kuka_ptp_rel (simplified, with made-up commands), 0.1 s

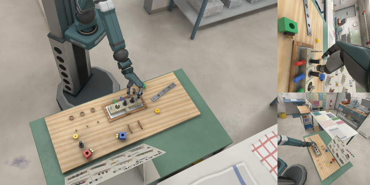R joints 31 21 120 -13 -46, 541 -306 99, 9 -56 -82, 100 7 7, 17, tips 15 24 124, 16 69 125, 6 43 72. Torso joints 595. Base. Camera 791 -979 1264, -17 51 -84, 90 44 8

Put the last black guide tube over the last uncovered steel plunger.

PTP_REL {A1 1.86, A2 1.18, A3 -2.77, A4 1.95, A5 0.05}
GRIP(17.3)
